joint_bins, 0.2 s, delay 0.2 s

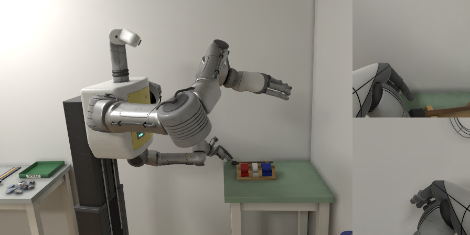R joints 81 53 -44 122 -135 81 -45, 612 -5 544, 46 76 -47, 86 -51 1, 104, tips 9 -10 133, 25 112 135, 7 113 135, -11 113 131. L joints -25 14 9 111 -31 -50 125, 395 575 47, 76 11 -64, 15 -99 0, 20, tips 14 -26 135, 16 -77 135, 7 -47 80, -11 -43 71. Torso joints 832. Base. Camera 606 -1111 732, -28 93 -24, 96 27 -8

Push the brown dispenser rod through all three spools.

128 128 128 128 128 128 128 255 128 128 128 128 128 128 128 128 128 128 128 128 128 129 128 127 128 128 129 43 127 137 130 127 120 130 128 128 130 128 128 130 128 128 128 128
